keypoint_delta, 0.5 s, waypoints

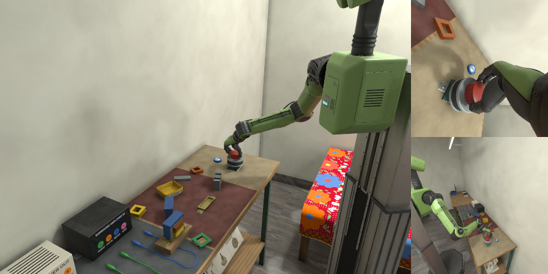R 150 729 1463, 31 89 32, -75 2 66, 53, tips 17 12 124, 25 79 125, 6 79 125, -10 40 59. Camera 816, 0 40 92, 100 1 0

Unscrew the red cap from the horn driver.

R551503482404496597400496473t497512499i499494499m500495499r500502497
